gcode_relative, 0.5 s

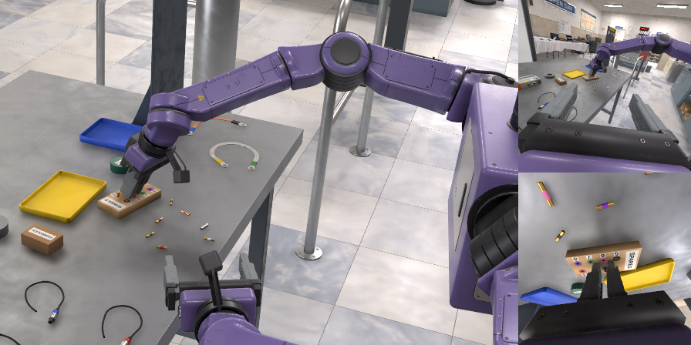R 731 -166 35, 39 -17 -90, 39 92 0, 14. L 481 279 197, 35 -93 -7, -93 -35 1, 94. Camera 285 1258 894, 12 -87 -48, -98 -18 9

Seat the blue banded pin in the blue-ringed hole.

T1 G91 G1 X-1.1 Y0.4 Z11.2 A0.5 B0.0 C-1.0 S13.9
